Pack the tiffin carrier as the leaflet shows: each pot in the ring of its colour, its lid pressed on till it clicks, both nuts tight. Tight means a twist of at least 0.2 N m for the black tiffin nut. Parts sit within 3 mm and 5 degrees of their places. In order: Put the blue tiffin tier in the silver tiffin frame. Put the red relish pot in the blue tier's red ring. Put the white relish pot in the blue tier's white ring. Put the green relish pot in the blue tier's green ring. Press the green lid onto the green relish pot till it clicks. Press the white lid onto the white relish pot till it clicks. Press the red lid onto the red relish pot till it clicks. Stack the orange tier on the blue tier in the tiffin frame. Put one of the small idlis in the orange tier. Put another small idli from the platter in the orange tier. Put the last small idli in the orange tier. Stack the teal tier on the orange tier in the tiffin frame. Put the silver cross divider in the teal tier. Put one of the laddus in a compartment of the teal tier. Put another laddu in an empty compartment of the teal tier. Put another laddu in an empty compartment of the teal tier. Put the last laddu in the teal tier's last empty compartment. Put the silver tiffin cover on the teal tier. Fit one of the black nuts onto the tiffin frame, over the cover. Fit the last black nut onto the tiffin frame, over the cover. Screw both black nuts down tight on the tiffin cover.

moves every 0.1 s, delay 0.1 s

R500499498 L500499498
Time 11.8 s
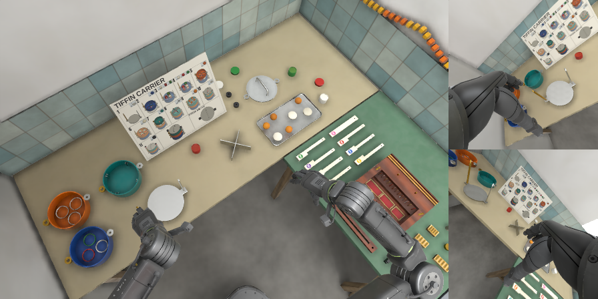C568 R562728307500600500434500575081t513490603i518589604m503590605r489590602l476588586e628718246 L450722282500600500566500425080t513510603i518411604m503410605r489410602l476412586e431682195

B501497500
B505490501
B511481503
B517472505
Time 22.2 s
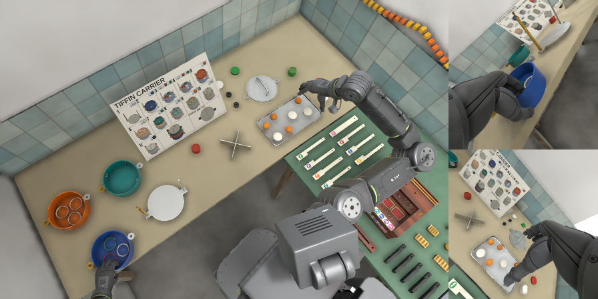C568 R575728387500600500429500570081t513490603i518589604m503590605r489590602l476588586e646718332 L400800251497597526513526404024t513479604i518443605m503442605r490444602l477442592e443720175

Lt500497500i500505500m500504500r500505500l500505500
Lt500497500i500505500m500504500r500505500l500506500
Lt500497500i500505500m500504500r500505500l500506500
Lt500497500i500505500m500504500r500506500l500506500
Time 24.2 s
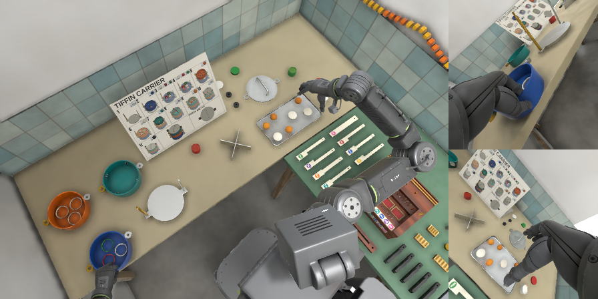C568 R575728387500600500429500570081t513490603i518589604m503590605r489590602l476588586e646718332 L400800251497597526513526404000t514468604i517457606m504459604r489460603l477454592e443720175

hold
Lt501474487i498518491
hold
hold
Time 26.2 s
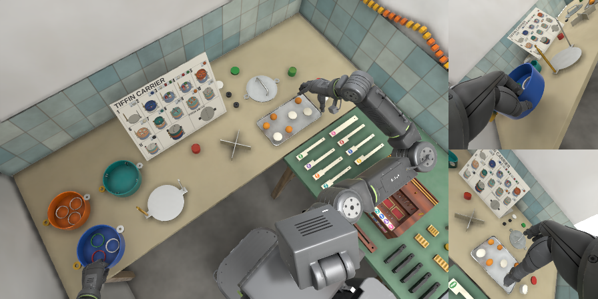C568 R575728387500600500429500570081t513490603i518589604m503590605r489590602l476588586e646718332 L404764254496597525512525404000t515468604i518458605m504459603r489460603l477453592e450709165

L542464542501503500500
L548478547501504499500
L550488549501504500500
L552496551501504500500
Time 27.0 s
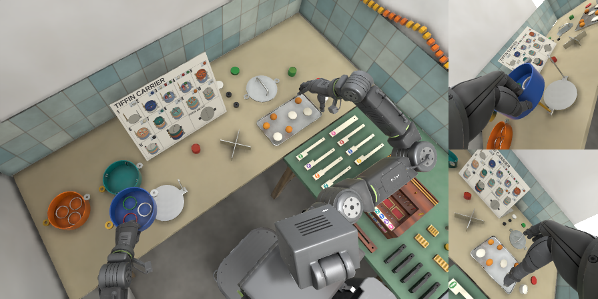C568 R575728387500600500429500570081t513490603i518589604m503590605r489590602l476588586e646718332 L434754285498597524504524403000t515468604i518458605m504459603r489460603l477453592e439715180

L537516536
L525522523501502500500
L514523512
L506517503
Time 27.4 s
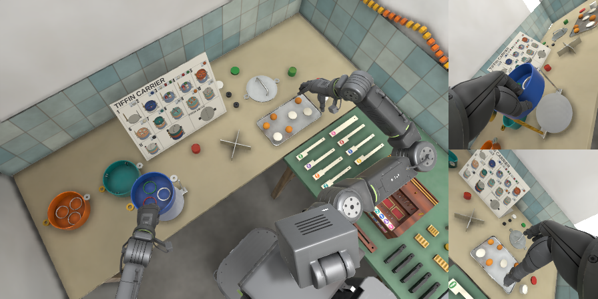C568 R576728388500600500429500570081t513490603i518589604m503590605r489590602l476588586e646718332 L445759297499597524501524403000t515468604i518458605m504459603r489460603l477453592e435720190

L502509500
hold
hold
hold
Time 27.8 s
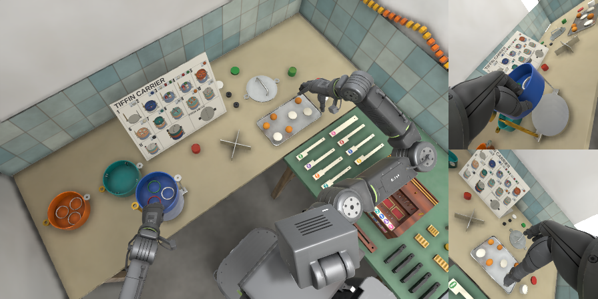C568 R576728387500600500429500570081t513490603i518589604m503590605r489590602l476588586e646718332 L446763298499597524501524403000t515468604i518458605m504459603r489460603l477453592e435721190

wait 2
L500499498501500500500
hold
L500499498
hold
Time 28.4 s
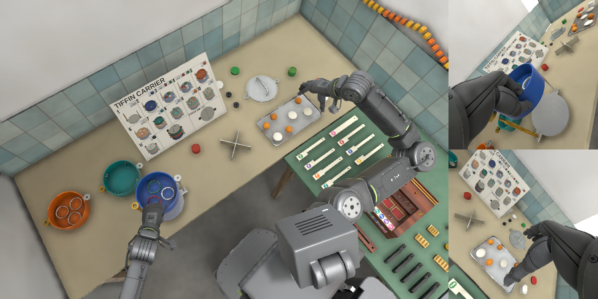C568 R576728387500600500429500570081t513490603i518589604m503590605r489590602l476588586e646718332 L446763297500597525501525403000t515468604i518458605m504459603r489460603l477453592e435721190

hold
L500501499
L500504499
L500507499501500499500
L500508499
L500508499
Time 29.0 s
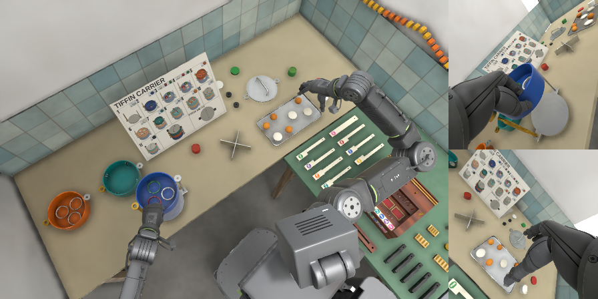C568 R576728387500600500429500570081t513490603i518589604m503590605r489590602l476588586e646718332 L445765298500597525501525403000t515468604i518458605m504459603r489460603l477453592e435722190

L500507499
L501507499
L501507499
hold
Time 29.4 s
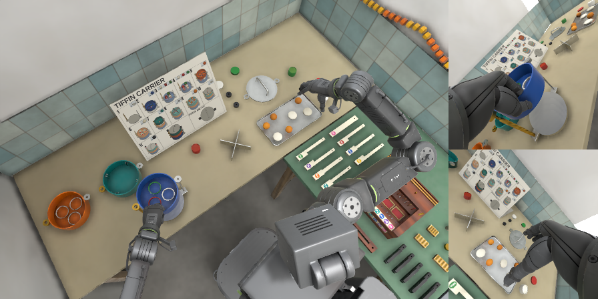C568 R576728387500600500429500570081t513490603i518589604m503590605r489590602l476588586e646718332 L445767298501597525501525403000t515468604i518458605m504459603r489460603l477453592e436723190

hold
hold
L500499498
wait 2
L500506499
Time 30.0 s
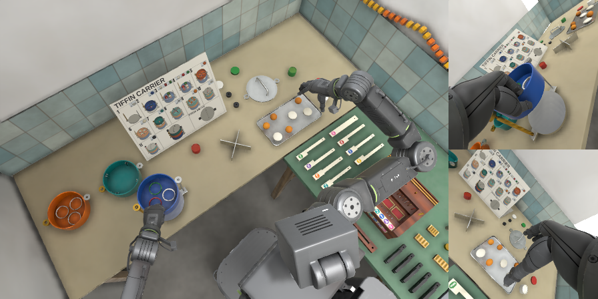C568 R576728387500600500429500570081t513490603i518589604m503590605r489590602l476588586e646718332 L445768297501597525501525403000t515468604i518458605m504459603r489460603l477453592e436723190

L500514499
L501522499
L501526499
L501528499
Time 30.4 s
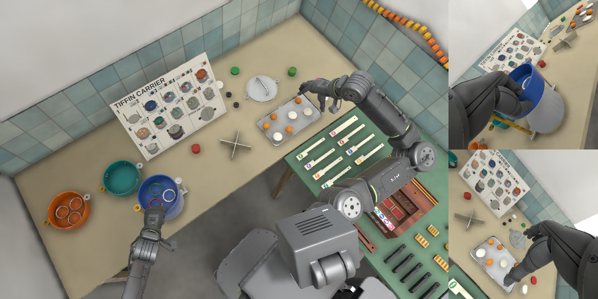C568 R576728387500600500429500570081t513490603i518589604m503590605r489590602l476588586e646718332 L445773298501597525501525403000t515468604i518458605m504459603r489460603l477453592e436726191

L500529499
L501529498
L501530499
L501530499
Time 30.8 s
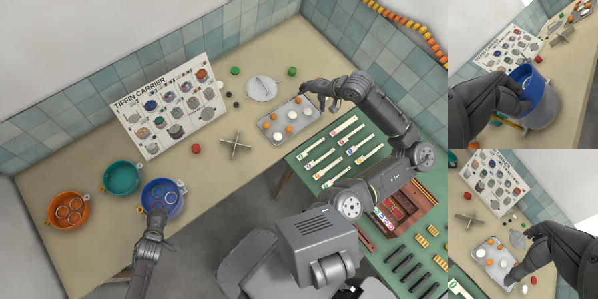C568 R576728387500600500429500570081t513490603i518589604m503590605r489590602l476588586e646718332 L445783297501597525501525403000t515468604i518458605m504459603r489460603l477453592e437730192

L500530499
L500526499
L500523498
L500517498
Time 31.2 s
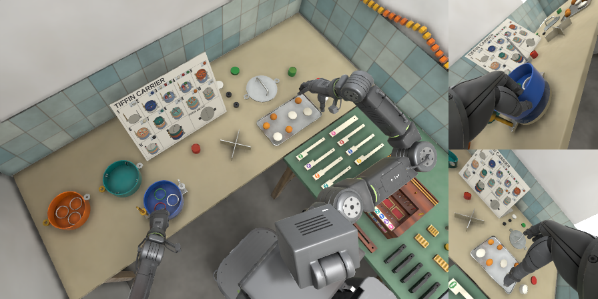C568 R576728387500600500429500570081t513490603i518589604m503590605r489590602l476588586e646718332 L445793298501597525501525403000t515468604i518458605m504459603r489460603l477453592e438735193

L501512499
L501507499
hold
hold
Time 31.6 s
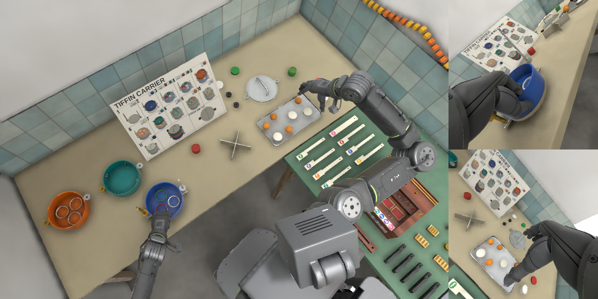C568 R576728387500600500429500570081t513490603i518589604m503590605r489590602l476588586e646718332 L445797298501597525501525403000t515468604i518458605m504459603r489460603l477453592e438736194

hold
L500500499500500500500t500486495i499509496m500502499r501503499
Lt500501500i500501500m500501500r500501500
Li500499500m500499500r500499500l500499500
Lt500501500i500499500m500498500r500498500l500498500
Lt500501500i500498500m500497500r500497499l500497500
Lt500502499i500498499m500497500r500497500l500496500
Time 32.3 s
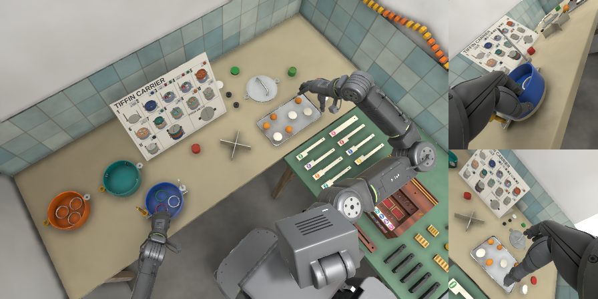C568 R576728387500600500429500570081t513490603i518589604m503590605r489590602l476588586e646718332 L445797298501597525501525403002t515472605i518456606m504458604r489458603l477451592e438736194

Lt499508500i500487499m500490501r500486501l500493500
Lt498511500i500483498m500488501r500485500l500492500
Lt498507500i499486498m499489501r500488500l500493500
Lt499501500i500495500r500495499
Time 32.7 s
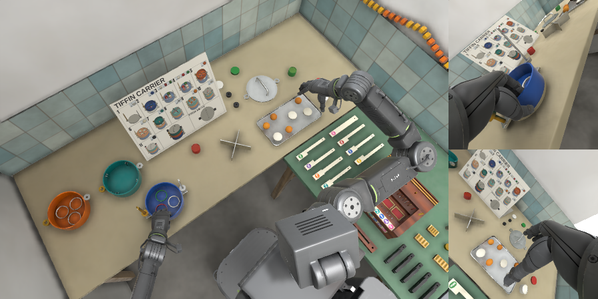C568 R576728387500600500429500570081t513490603i518589604m503590605r489590602l476588586e646718332 L445797297501597525501525403022t514480604i518443605m504447605r489445603l477443592e438736194

L500500499
Li500502500
L500497499
L501491499
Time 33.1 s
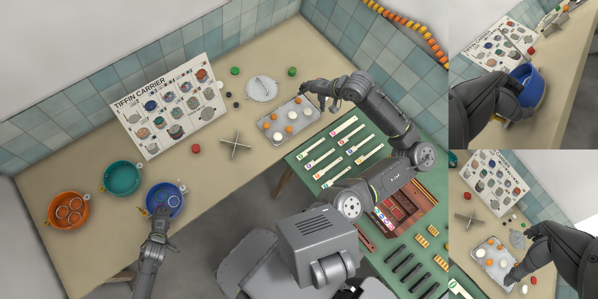C568 R576728387500600500429500570081t513490603i518589604m503590605r489590602l476588586e646718332 L445797297501597525501525403024t513479604i518442605m503443605r489442602l477441592e438736194

L501480499
L500468499
L504459501499500500500
L510455505498500500500
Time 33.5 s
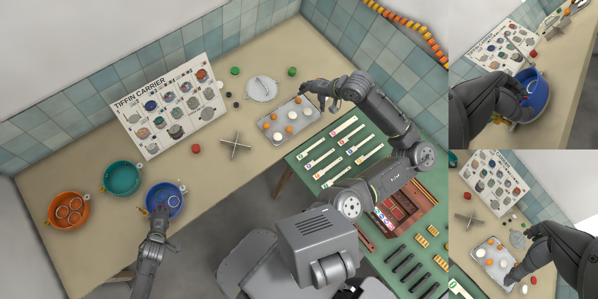C568 R576728387500600500429500570081t513490603i518589604m503590605r489590602l476588586e646718332 L446789298500597525501525403024t513479604i518442605m503443605r489442602l477440592e437733193

L522459511497499500500
L535467520495498500500e492502528
L547475526493498500500
L554478531491497500500
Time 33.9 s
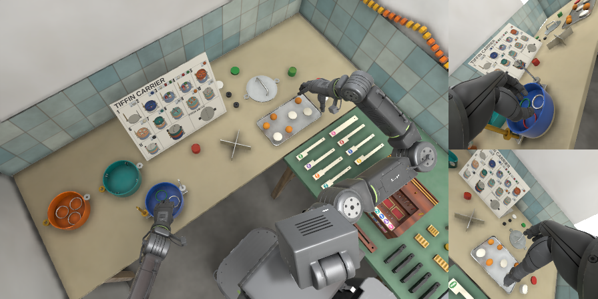C568 R576728387500600500429500570081t513490603i518589604m503590605r489590602l476588586e646718332 L455777303500598520503520402024t513479604i518442605m503443605r489442602l477440592e435732200

L559479533491497500500
L561479534491497500500
L561479534491497500500e506506583
L560480533491497500500e508489585
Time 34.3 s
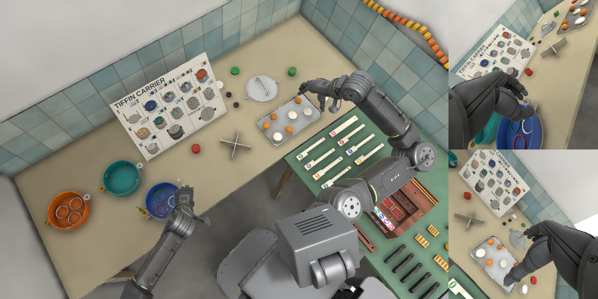C568 R576728387500600500429500570081t513490603i518589604m503590605r489590602l476588586e646718332 L474771314500600509506509401024t513479604i518442605m503443605r489442602l477440592e435737223

L553482529492497500500e509475578
L542486523493498500500e509470562
L527490514e508476541
L514494506e504484521
